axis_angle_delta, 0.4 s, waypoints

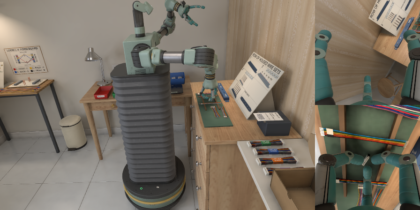R 451 -121 964, 2 5 -100, 93 -36 0, 18, tips 0 -17 132, 15 8 133, -15 8 133. L 408 247 1430, 77 -40 -49, -56 -79 -25, 142, tips 0 82 147, 71 -41 147, -71 -41 147. Base. Camera 228 -1411 1588, -9 89 -45, 99 5 -9

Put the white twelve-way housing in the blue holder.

right position: 0.0 0.0 -0.2; rotation: 0.07 0.83 -0.55 0.1; gripper: 1.7; index: 0.0 0.0 0.0; middle: -0.1 0.0 0.0
left position: 0.0 0.0 0.0
base: 0.0 0.0 0.0
